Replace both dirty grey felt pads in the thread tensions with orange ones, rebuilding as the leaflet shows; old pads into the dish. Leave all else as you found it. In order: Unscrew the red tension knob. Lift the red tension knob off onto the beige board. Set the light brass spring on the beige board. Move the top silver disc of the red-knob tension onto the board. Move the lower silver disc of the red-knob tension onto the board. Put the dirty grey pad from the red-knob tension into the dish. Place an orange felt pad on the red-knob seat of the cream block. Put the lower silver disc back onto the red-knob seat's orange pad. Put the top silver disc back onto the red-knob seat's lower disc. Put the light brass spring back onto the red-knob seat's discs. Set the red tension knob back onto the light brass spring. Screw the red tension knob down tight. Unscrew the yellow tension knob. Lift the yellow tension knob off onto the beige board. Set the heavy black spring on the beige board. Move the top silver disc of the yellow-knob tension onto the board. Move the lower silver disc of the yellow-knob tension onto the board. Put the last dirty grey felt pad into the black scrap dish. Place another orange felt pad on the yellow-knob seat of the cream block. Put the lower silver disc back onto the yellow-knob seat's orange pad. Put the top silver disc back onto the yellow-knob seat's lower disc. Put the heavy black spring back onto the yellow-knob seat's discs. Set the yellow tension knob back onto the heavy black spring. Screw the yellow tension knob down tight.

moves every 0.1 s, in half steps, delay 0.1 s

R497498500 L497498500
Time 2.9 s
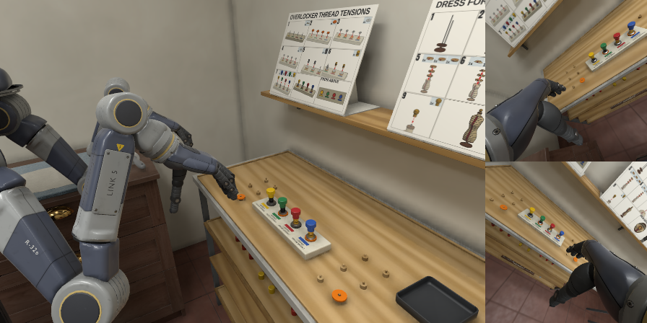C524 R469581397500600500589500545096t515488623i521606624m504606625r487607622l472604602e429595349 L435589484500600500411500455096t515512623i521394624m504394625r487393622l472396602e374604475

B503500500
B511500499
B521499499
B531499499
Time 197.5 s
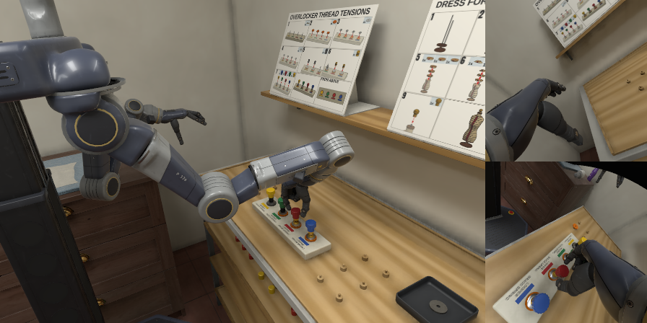C524 R525624447500600500430500572023t515521624i515573626m506544574r490540566l479539560e474590413 L440596553545587521422550463096t515512623i521394624m504394625r487393622l472396602e376608475

R500502497500446500500e555462458
R500500497500456500500e542464473
R497500497500478500500
hold
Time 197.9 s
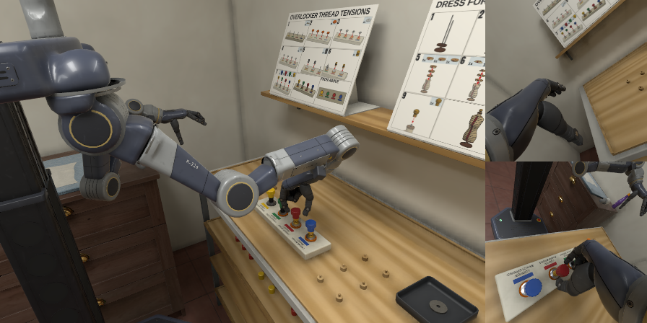C524 R525625447501600500410501543023t515521624i515572626m506544574r490540566l479539560e484583405 L440596553545587521422550463096t515512623i521394624m504394625r487393622l472396602e376608475

hold
hold
R500498500500502500500t500505500i500494500
R500498500500504500500
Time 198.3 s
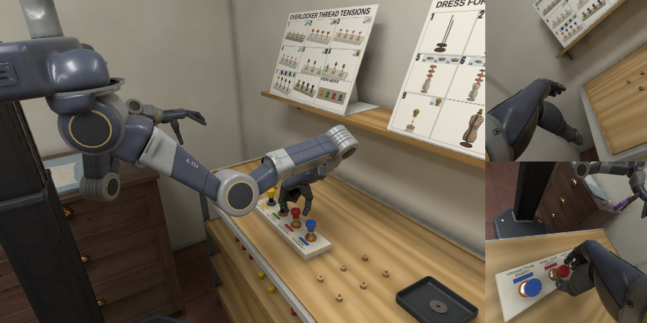C524 R525625447500600500409500542023t515521624i515572626m506544574r490540566l479539560e485583405 L440596553545587521422550463096t515512623i521394624m504394625r487393622l472396602e376608475

R498498499500504500500t500505500i500494500
R497500497500504500500t499505500i500493500
R498500499500506500500t500504500i500498500
Rt500501500i500497499
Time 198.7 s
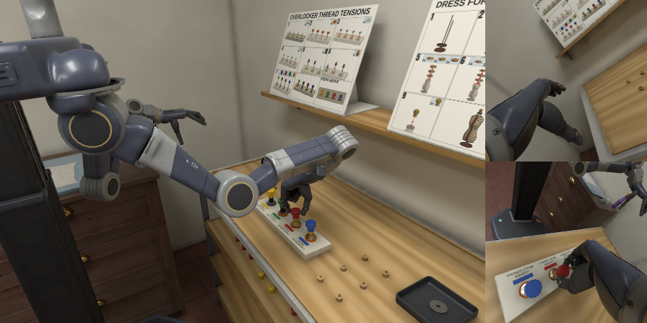C524 R525625447500600500411500545014t515526625i515566626m506544574r490540566l479539560e484583404 L440596553545587521422550463096t515512623i521394624m504394625r487393622l472396602e376608475

R498500499500504500500t501507498i501491497m500500499r500500499l500500499
R498500499500506500500t501513496i502484495m500500497r500500497l500500497
R498498499500516500500t502517495i503481494l501500497
R498498499500530500500m500500497r500500497
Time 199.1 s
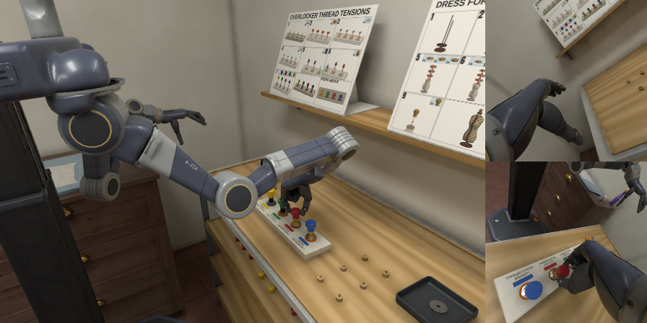C524 R525625447500600499413500550012t515528624i515565625m507544572r490540564l479539558e484584404 L440596553545587521422550463096t515512623i521394624m504394625r487393622l472396602e376608475

R498498499501554498500m500500497r500500497l501501497
R498498499501576498500t502517495m500500497
R498498499500592500500m500500497r500500497
R498498499500602500500m500500497r500501497l500500498
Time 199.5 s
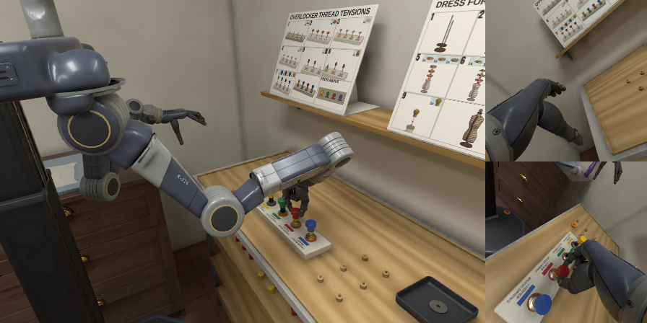C524 R525625447500600500454500589012t515528624i515565625m507544568r490540560l479540555e473595400 L440596553545587521422550463096t515512623i521394624m504394625r487393622l472396602e376608475

R498498499500606500500
R498498499500608500500m500500497r500501497l500500498
R497498500500608500500
R497498500500606500500m500500497r500501498l500501498
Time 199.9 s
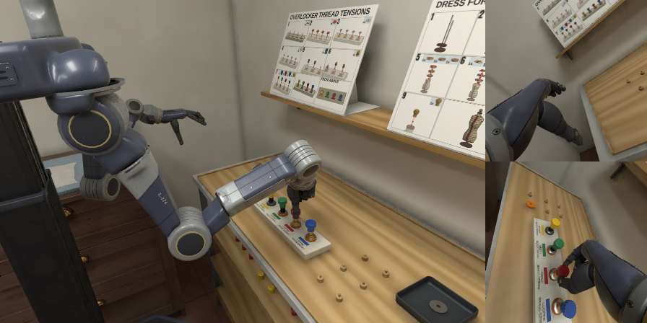C524 R525625447500600500534501594012t515528624i515565625m507544565r490541557l479540552e454605399 L440596553545587521422550463096t515512623i521394624m504394625r487393622l472396602e376608475

R497498500500606500500
R497500500498606499500
R497498500498604499500
R497498500500602500500
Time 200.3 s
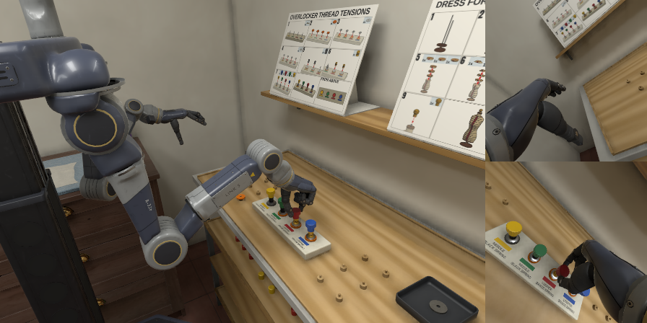C524 R525625447500600500592500540012t514528624i515565625m507544563r490542556l478541551e443608399 L440596553545587521422550463096t515512623i521394624m504394625r487393622l472396602e376608476

R497500500500604500500
R497500500497606500500
R499498502497606500500
R499498502499608502500
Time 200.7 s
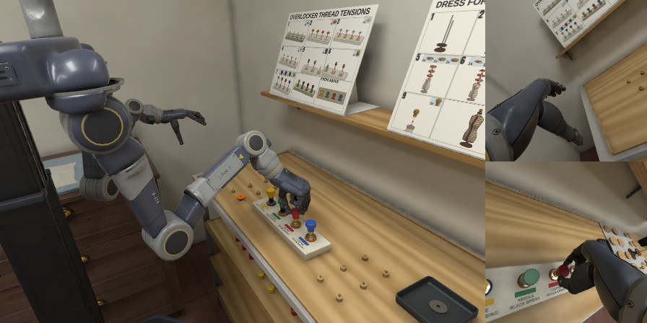C524 R525625447500600500592500462012t514528624i515565625m507544563r490542556l478541551e448606407 L440596553545587521422550463096t515512623i521394624m504394625r487393622l472396602e376608475

R499498502500608500500
R497498500499606502500t505517495m500501500r499501500l500501500
R497498500499588502500
R500498500499570502500e525458563
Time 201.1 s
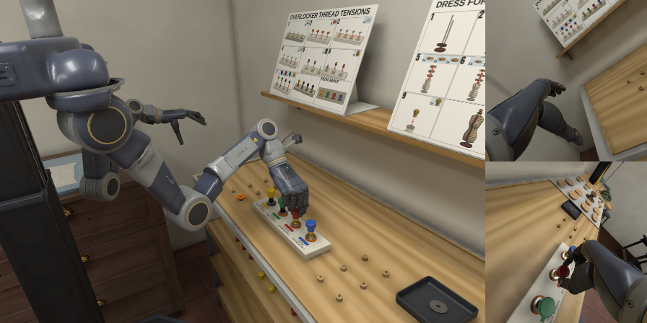C524 R525625447501600500546500411012t513528624i515565625m507545563r490542556l478541551e455599419 L440596553545587521422550463096t515512623i521394624m504394625r487393622l472396602e376608475

R500496500499560502500e504454575
R497498500502558501500e499446581
R497498500502560501500t509518495i502484495e506438576
R497498503500554503500e514440560
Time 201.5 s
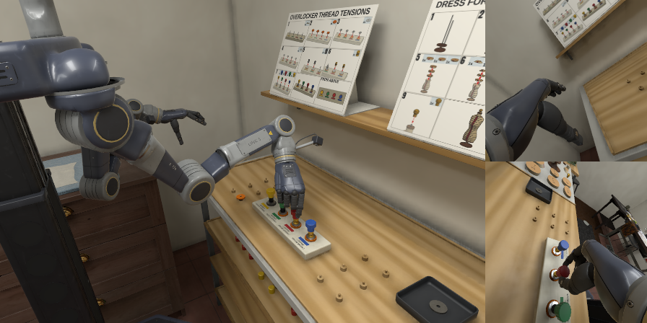C524 R525625446501600500495500400013t511527624i516564625m507545563r489543556l478542551e458586438 L440596553545587521422550463096t515512623i521394624m504394625r487393622l472396602e376608475

R497498503499530502500
hold
hold
Rt509516496i502485495
Rt504507499i500493499
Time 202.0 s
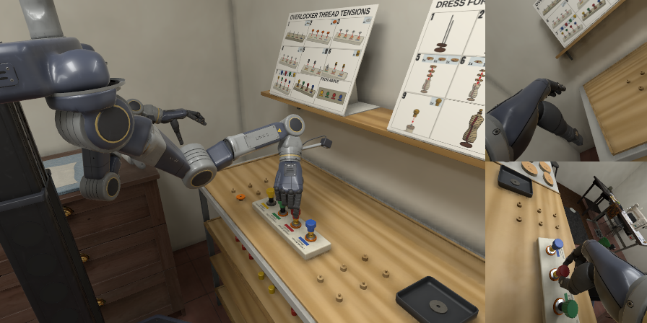C524 R525625447500600499482499402012t512528624i516565626m507545563r489543556l478542551e459582441 L440596553545587521422550463096t515512623i521394624m504394625r487393622l472396602e376608476

Rt500499500i500501500
Rt500498500i500502500
Rt500497500i500502500
Rt500496500i500503500
Rt501493500i500507499m500499504r500498502l500499501
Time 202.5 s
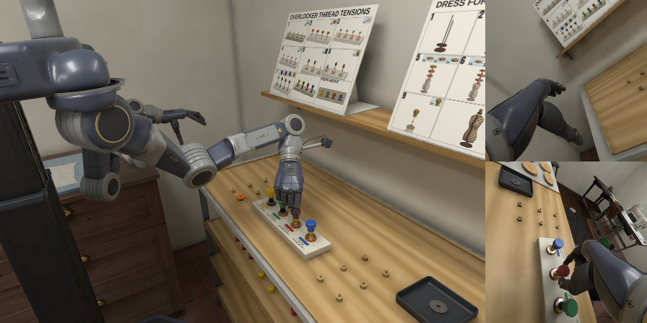C524 R525625447500600499482499402017t511525624i515568626m507545563r489543556l478542551e459582441 L440596553545587521422550463096t515512623i521394624m504394625r487393622l472396602e376608476

Rt502495500i500507499m500498507r500499504l500500503
Rt503497500i500504499m500498507l500499503
Ri500501500m499500506r500499507l501498506
Rm499500504
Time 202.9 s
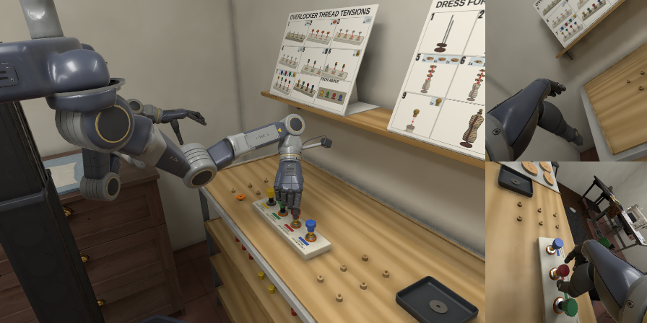C524 R525625447500600499482500402024t514520624i515575625m507543570r489541560l478541554e459582441 L440596553545587521422550463096t515512623i521394624m504394625r487393622l472396602e376608476

Rm500500503l501500503
Rm500500502r500500502l501500502
hold
R498494499
R498488499e495490509
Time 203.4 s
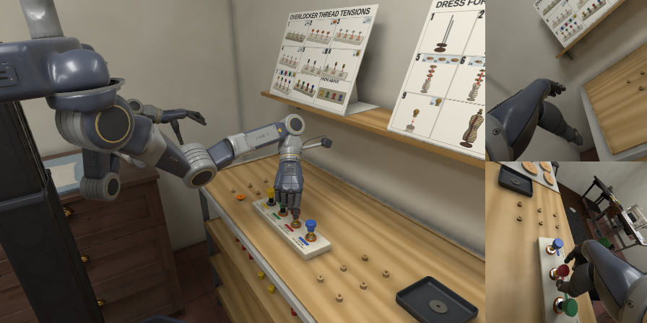C524 R525625447500600499482499402024t514520624i515575625m506543574r490540566l479539559e459582441 L440596553545587521422550463096t515512623i521394624m504394625r487393622l472396602e376608476

R498478499e491484519
R498470499e492480522
R492468509500498500500e489476525
R483472532e484468534
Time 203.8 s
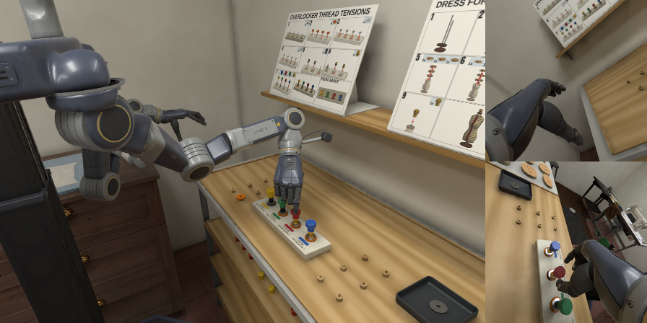C524 R524619448500600500483500402024t514520624i515575625m506543574r490540566l479539559e457578446 L440596553545587521422550463096t515512623i521394624m504394625r487393622l472396602e376608475

R472480557500500500500e482460540
R460488577e481456537
R457494587500502500500e488452532
R457498587e496454526
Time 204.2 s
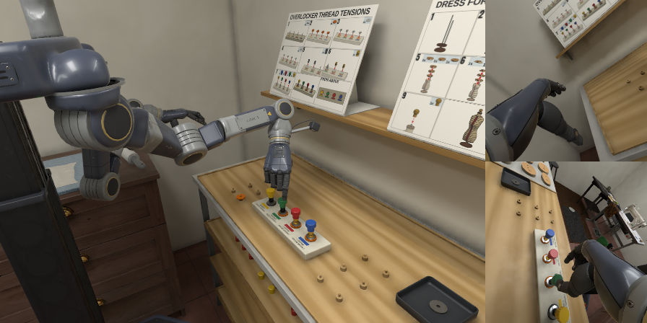C524 R517616464500600500482500402024t514520624i515575625m506543574r490540566l479539559e453569454 L440596553545587521422550463096t515512623i521394624m504394625r487393622l472396602e376608475

R462502575e503462518
R470506556
R483508535
R491508516
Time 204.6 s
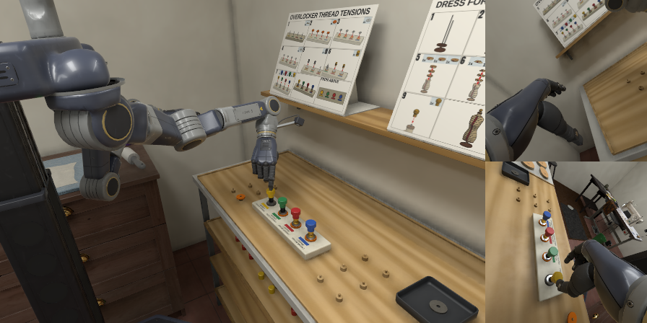C524 R510617477500600499482499402024t514520624i515575625m506543574r490540566l479539559e454563457 L440596553545587521422550463096t515512623i521394624m504394625r487393622l472396602e376608475

hold
R498502499
hold
hold
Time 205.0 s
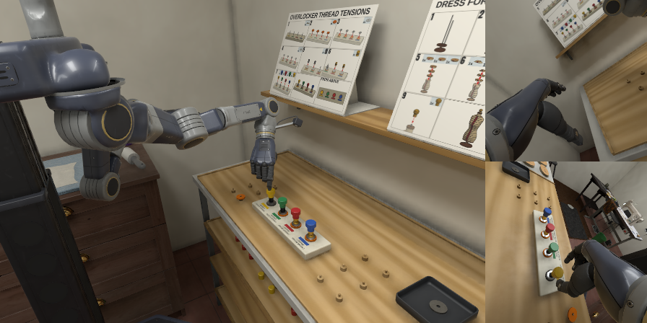C524 R510618479500600500482500402024t514520624i515575625m506543574r490540566l479539559e455562457 L440596553545587521422550463096t515512623i521394624m504394625r487393622l472396602e376608475

hold
hold
R498498496
R500498494
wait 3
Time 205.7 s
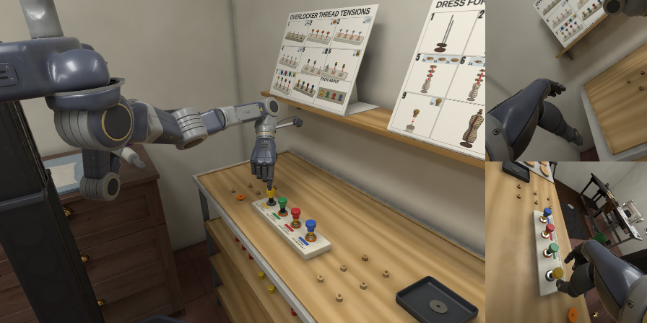C524 R510618478500600500482500402024t514520624i515575625m506543574r490540566l479539559e455562457 L440596553545587521422550463096t515512623i521394624m504394625r487393622l472396602e376608475

R497510497
R497520497
R498526496
R500526497
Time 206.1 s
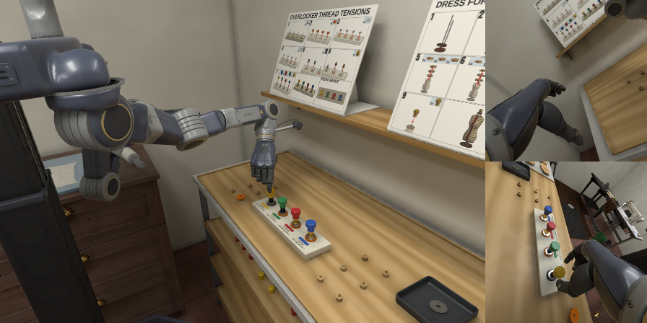C524 R510621478500600500482500402024t514520624i515575625m506543574r490540566l479539559e455563457 L440596553545587521422550463096t515512623i521394624m504394625r487393622l472396602e376608475

R500518497
R500508497
hold
hold
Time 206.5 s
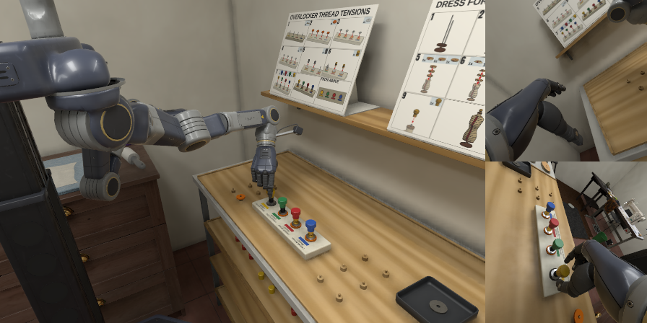C524 R510625478500600500482500402024t514520624i515575625m506543574r490540566l479539559e457563456 L440596553545587521422550463096t515512623i521394624m504394625r487393622l472396602e376608475

hold
Rt501504500i500496500
R498498496500496500500
Ri500496500
R497498497501496498500t500503500i499496500
R498498499501494498500t500503500i500496500
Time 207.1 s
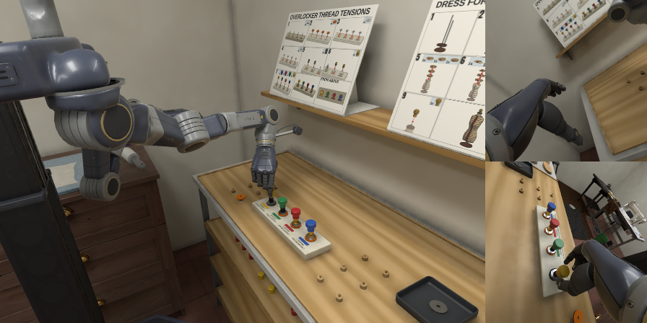C524 R510625478500600500484500401019t515523624i516571625m506543574r490540566l479539559e456564456 L440596553545587521422550463096t515512623i521394624m504394625r487393622l472396602e376608475

R500500497500494500500i500496500
R500500497500496500500t500503500i500495500
R498500496500494500500t500503500
R498498496500484500500i499500500
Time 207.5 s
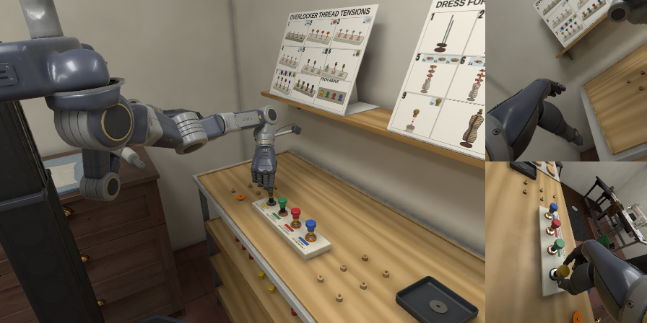C524 R510625478500600500487500401015t515526624i515567625m506543574r490540566l479539559e454565456 L440596553545587521422550463096t515512623i521394624m504394625r487393622l472396602e376608475

R498498499500470500500i500496499
R498500499500446500500t500509498i501490497m500500498r500500498l500500498
R498500496500424500500t501515496i503483495m500500497r500500497e421560485
R497500497500406500500t500515496i503483495m500500497l501500497
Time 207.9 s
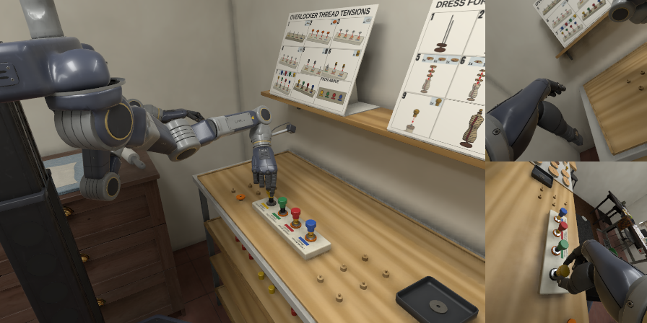C524 R510625478500600500520500402012t516528624i515566625m506544573r490540565l479539558e441575454 L440596553545587521422550463096t515512623i521394624m504394625r487393622l472396602e376608475

R498500499500396500500t500516496i503483495m500500497r500500497
R498500499500392500500m500500497r500500497l501501498
R500500497500392500500m500500497l500500498e447570430
R500500497500392500500m500500497r500500497l500500498
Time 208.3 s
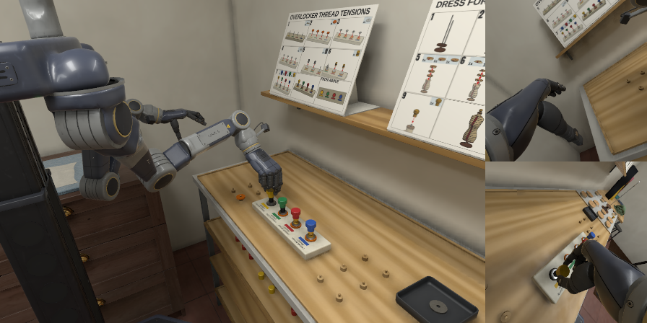C524 R510625478500600500578500437012t516528624i515565625m506544570r490540562l479539556e429588445 L440596553545587521422550463096t515512623i521394624m504394625r487393622l472396602e376608475

R500500497500392500500t499516495m500500497l500500498
R498500496501392498500
R498500496501392498500m500500497r500501498l500501498
R500500497500394500500
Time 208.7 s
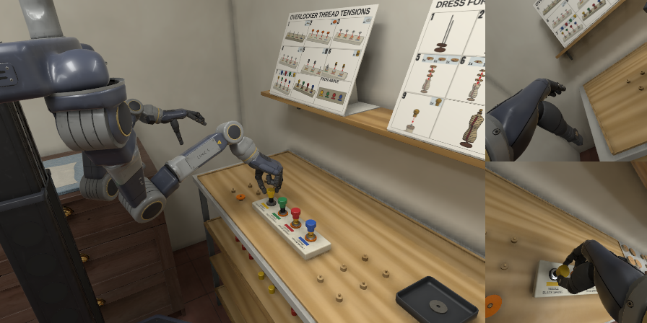C524 R510625478500600500597500525011t516529624i515566625m506544566r490540559l479540553e426601426 L440596553545587521422550463096t515512623i521394624m504394625r487393622l472396602e376608476

R500500497502396501500
R500500497502396501500m500501498r500501498l500501499e547494506
R500500497500394503500
R500500497500392503500
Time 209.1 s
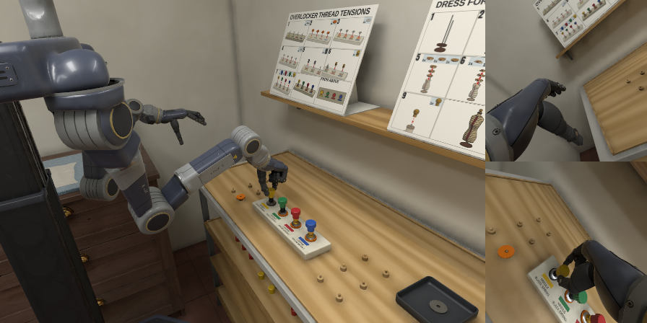C524 R510625478501600499549500587012t516528624i515565625m506544563r490541557l478541552e436601426 L440596553545587521422550463096t515512623i521394624m504394625r487393622l472396602e376608475

R500500497502392501500r500502499
R500500497502392501500e589456532
R500500497500390503500
R500500497500390503500
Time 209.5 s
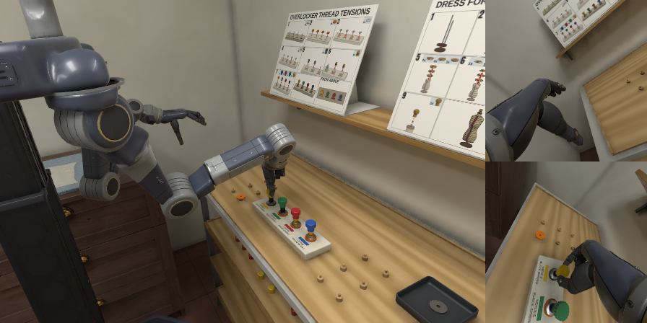C524 R510625478501600500479501598012t515528624i515565625m506545562r490543556l478541551e450595431 L440596553545587521422550463096t515512623i521394624m504394625r487393622l472396602e376608475

R500500497500394503500
R501500496499410502500
R501500496499430502500
R501500496499460502500
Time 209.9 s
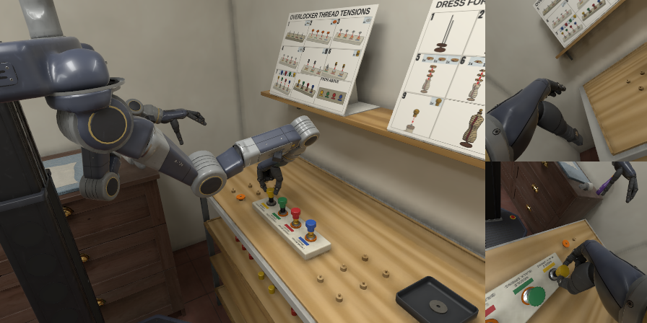C524 R510625478501600501413500549012t516528624i516565625m506545562r490543556l478541551e470581434 L440596553545587521422550463096t515512623i521394624m504394625r487393622l472396602e376608475

R501500496499486502500
hold
hold
R500500497499504502500t500509498i501491498
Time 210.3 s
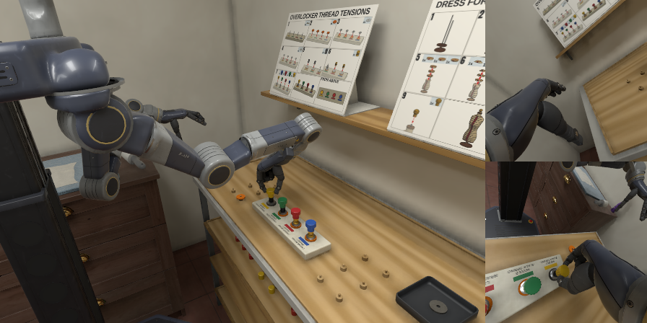C524 R510625478500600501407500538012t516528624i516565625m506545562r490543556l478541551e471579434 L440596553545587521422550463096t515512623i521394624m504394625r487393622l472396602e376608475

Rt500501500i500499500
R500500497500504500500t500499500i500501500
R500500497500512500500t500497500i500502500
R500500497499548502500t500496500i500503500
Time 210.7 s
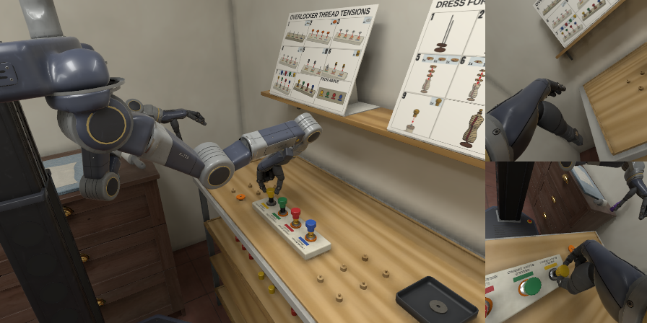C524 R510625478500600501409500541015t516526624i515567626m506545562r490543556l478541551e470581434 L440596553545587521422550463096t515512623i521394624m504394625r487393622l472396602e376608475

R500498497499584502500t500495500i500505500m500499502r500499502l500500501e443550496
R498498496500598500500m500499506r500498504
R498498496500600500500r500497505l501498505
R500498497500600500500m500500506r500499506l501499503
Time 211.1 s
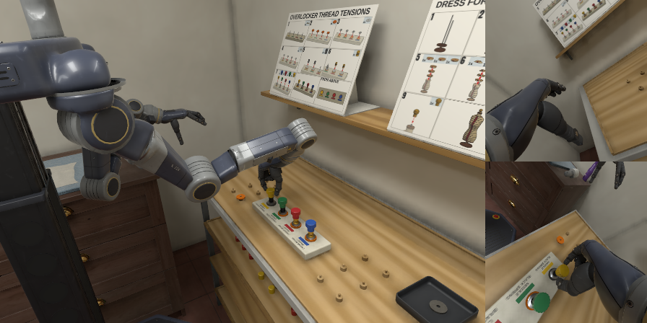C524 R510625478500600500442500581021t516522624i515571626m506544565r490542557l478541552e460590433 L440596553545587521422550463096t515512623i521394624m504394625r487393622l472396602e376609476

R498500499500600500500m500500506l501498504
R498500499500600500500m500500505r500500504l501498503e419534478
R498498499500598500500m500500504
R498498499500598500500r500500502l500500502
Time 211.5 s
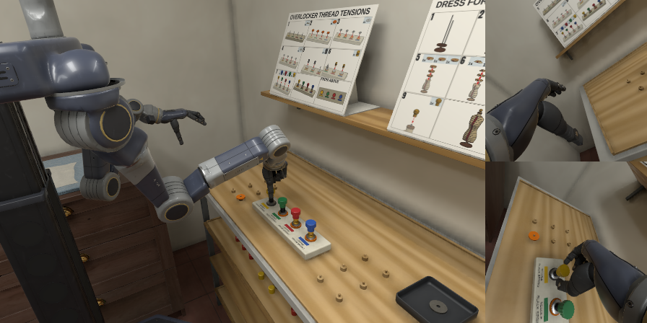C524 R510625478500600500524500597022t516521624i515572626m506543573r490541564l479538557e438600427 L440596553545587521422550463096t515512623i521394624m504394625r487393622l472396602e376608476

R498500499500600500500
R498500499500600500500r500500501e450504497
R498498499500600500500l500501501
R499498502498600499500
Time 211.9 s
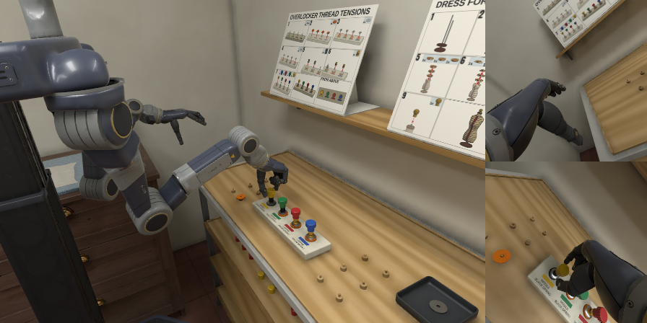C524 R510625478500600500579500561022t516521624i516572626m506543574r490541565l479539559e429602424 L440596553545587521422550463096t515512623i521394624m504394625r487393622l472396602e376608475

R499500502498600499500l500500501
R497500500499602502500
R497500500499602502500
R498498499497600500500
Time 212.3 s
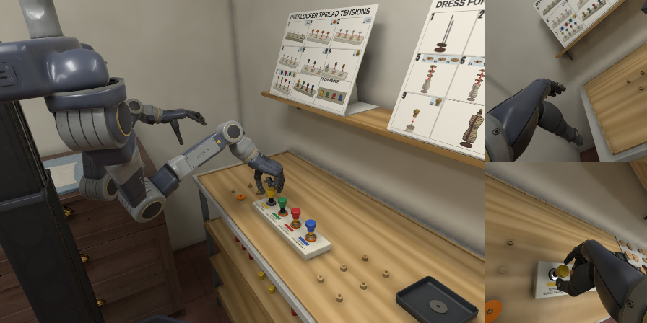C524 R510625478500600501599500489022t516521624i516572626m506543574r490540566l479539560e425597433 L440596553545587521422550463096t515512623i521394624m504394625r487393622l472396602e376608475

R498498499499600502500
R498498499499602502500e551424573
R500498497499602502500
R500496500500600500500
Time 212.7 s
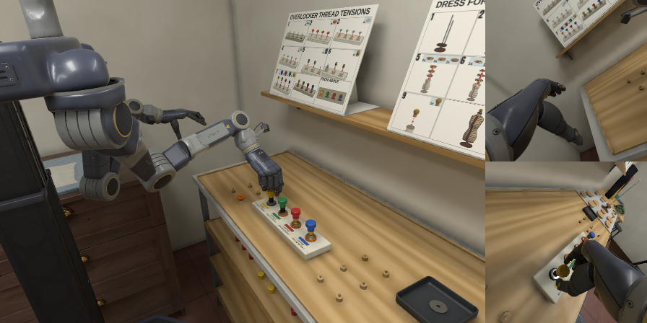C524 R510625478500600500563500422022t516521624i516572626m506543574r490540566l478539560e432583449 L440596553545587521422550463096t515512623i521394624m504394625r487393622l472396602e376608475

R500496497500596500500
R500496497500582500500
R500498497500562500500
R498498496500534500500
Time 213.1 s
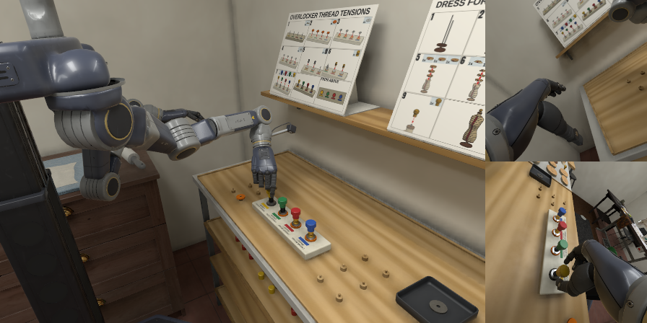C524 R510625478500600500497500400022t516521624i516572626m506543574r490540566l478539560e451567456 L440596553545587521422550463096t515512623i521394624m504394625r487393622l472396602e376608476

hold
hold
hold
hold
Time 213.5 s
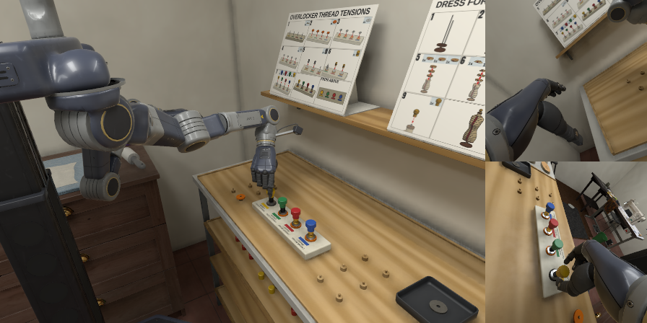C524 R510625478500600499482500402022t516521624i516572626m506543574r490540566l478539560e456564456 L440596553545587521422550463096t515512623i521394624m504394625r487393622l472396602e376608475

hold
R500500497
R498500499500502500500
hold
hold
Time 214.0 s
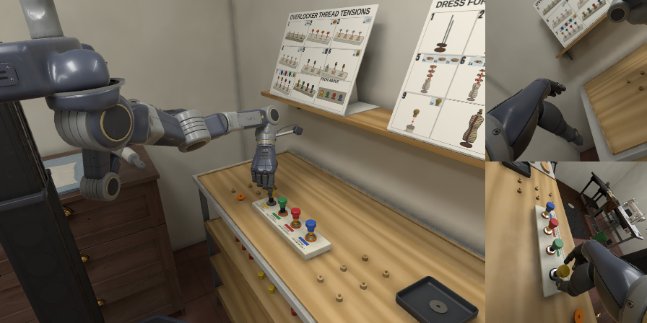C524 R510625478500600499481499402022t516521624i516572626m506543574r490540566l478539560e457563456 L440596553545587521422550463096t515512623i521394624m504394625r487393622l472396602e376608476

hold
R500498497503498500500t499505500i499495500
R500498497501496498500
R498500496500494500500i500494500
Rt500504500i500494500
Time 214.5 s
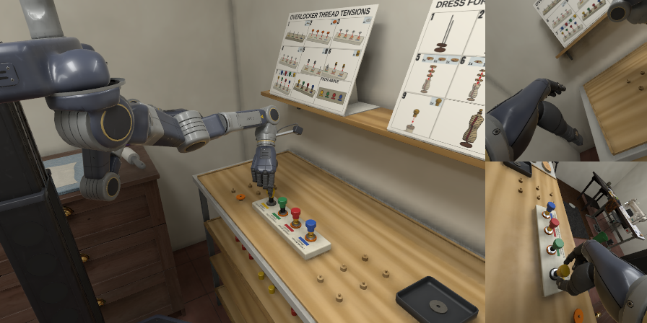C524 R510625478500600500483500401016t515525624i515568626m506543574r490540566l478539560e456564456 L440596553545587521422550463096t515512623i521394624m504394625r487393622l472396602e376608476

R498498496500496500500t500504500i500494500
R498498499500494500500i500499499
Ri501494498
R497500497500494500500t501509497i502487496m500500497r500500498l501501498
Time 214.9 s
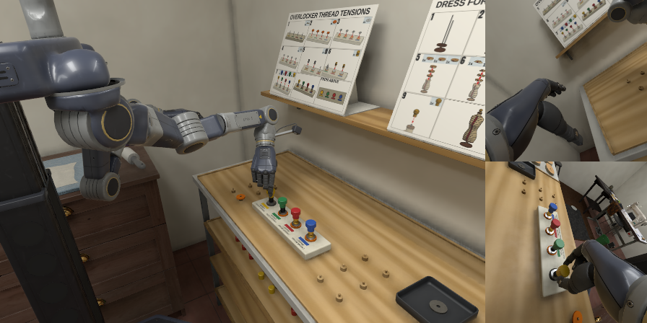C524 R510625478500600500487500401013t515527625i515567626m506543574r490540566l478539560e455565456 L440596553545587521422550463096t515512623i521394624m504394625r487393622l472396602e376608476

R498498496500484500500t501515495i503481494r500500497
R500498497500470500500t501516495i503481494m500500497l501500497e465518501
R500498497500446500500m500500497r500500497l500500497
R498498499501422498500m500500497r500500497
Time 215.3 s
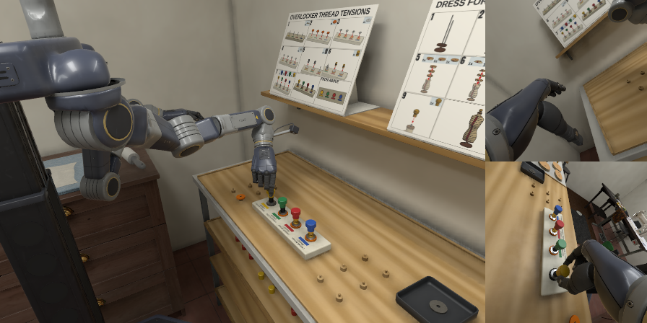C524 R510625478500600500500500400012t515528624i515565625m507544572r490540563l479540558e450567456 L440596553545587521422550463096t515512623i521394624m504394625r487393622l472396602e376608476

R498500499501406498500m500500497l500500498
R498500499500396500500m500500497r500500497l501501498e419576454
R498500499500392500500
R498500499498392499500m500500497r500501497l500501498
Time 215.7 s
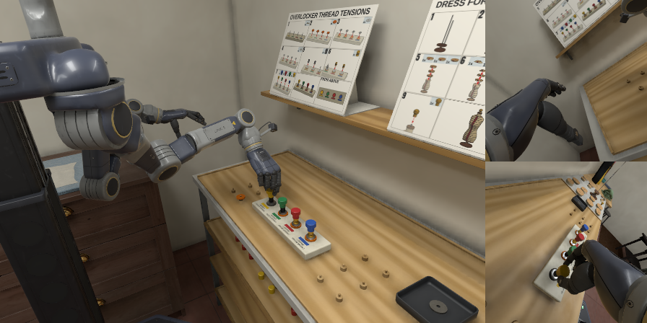C524 R510625478500600501571501429012t515528624i515565625m507544567r491540560l479540554e428587446 L440596553545587521422550463096t515512623i521394624m504394625r487393622l472396602e376608476

R498500499498392499500
R500500497500392500500m500500497r499501498l500500498
R498500496500392500500
R498500496500392500500e510530448
